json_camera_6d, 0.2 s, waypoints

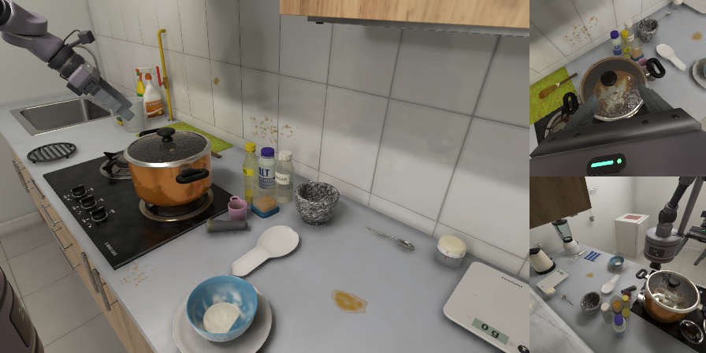R -365 -178 849, 59 54 60, 39 46 -80, 85. Camera 588, 0 -87 -50
{"arm": {"position": [-0.365, -0.178, 0.849], "rotation": [0.709, -0.703, -0.059, 0.387, 0.458, -0.801], "gripper": 0.085}}

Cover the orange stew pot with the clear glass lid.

{"done": true}
